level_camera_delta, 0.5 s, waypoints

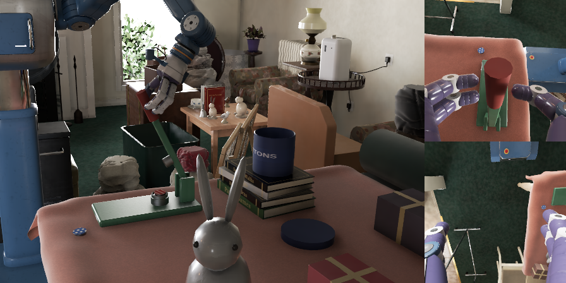R -671 70 1094, 0 100 0, 92 0 39, 126, tips 0 -75 146, 12 74 147, -12 74 147. L -159 296 1228, -54 81 -23, -39 0 92, 40, tips 0 29 130, 12 -28 131, -12 -28 130. Camera 572, 0 29 96, 100 -1 0

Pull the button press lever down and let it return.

R500500500500500500500 L500500500500500500482t500493500i500512500m500511500
